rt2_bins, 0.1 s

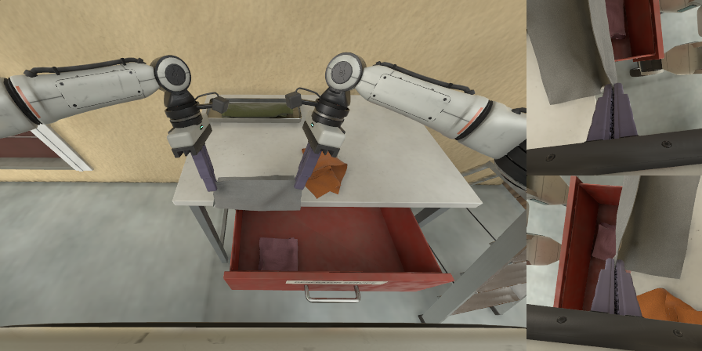R 447 -92 913, -29 23 -93, 96 3 -29, 2. L 445 132 905, -31 -17 -93, -95 3 31, 2. Base. Head 0 52. Camera 145 0 1328, 62 0 -79, 0 -100 0

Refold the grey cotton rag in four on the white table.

0 134 128 126 128 129 128 254 133 128 126 129 130 127 253 128 128 128 128 128
